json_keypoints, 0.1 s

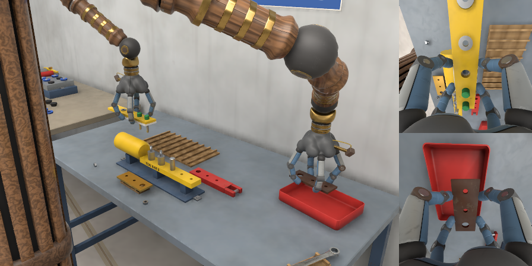R 714 -412 103, -1 1 -100, -65 76 1, 81, tips 0 -51 178, 50 1 178, 1 49 178, -49 -2 178. L 522 321 195, 0 0 -100, 71 70 0, 80, tips 0 50 178, 50 -1 178, 1 -49 178, -49 2 178. Base. Camera -339 -927 735, 65 65 -38, 71 -71 0
{"right": {"points": [714.7, -413.4, 223.2, 746.4, -450.7, 102.6, 681.4, -373.9, 103.8], "thumb": [0.0, -50.9, 177.8], "index": [49.9, 0.8, 177.8], "middle": [1.3, 49.4, 177.8], "ring": [-49.3, -1.7, 177.7]}, "left": {"points": [522.7, 320.5, 314.9, 557.8, 356.0, 194.9, 486.8, 285.8, 194.9], "thumb": [0.0, 50.4, 178.5], "index": [49.7, -1.0, 178.4], "middle": [1.3, -49.0, 178.1], "ring": [-49.1, 1.7, 178.2]}, "base": [0.0, 0.0, 0.000]}

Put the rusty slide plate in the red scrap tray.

{"right": {"points": [723.7, -428.5, 211.8, 751.8, -461.6, 92.1, 697.3, -396.0, 91.6], "thumb": [0.0, -41.7, 174.9], "index": [36.9, -9.9, 173.7], "middle": [-9.3, 36.3, 173.8], "ring": [-36.3, 8.3, 173.7]}, "left": {"points": [522.4, 320.0, 318.6, 552.1, 350.7, 198.8, 492.0, 291.2, 198.5], "thumb": [0.0, 36.8, 174.2], "index": [31.0, 10.5, 171.2], "middle": [-10.5, -31.9, 172.1], "ring": [-32.1, -10.2, 172.2]}, "base": [0.1, 0.0, 0.000]}
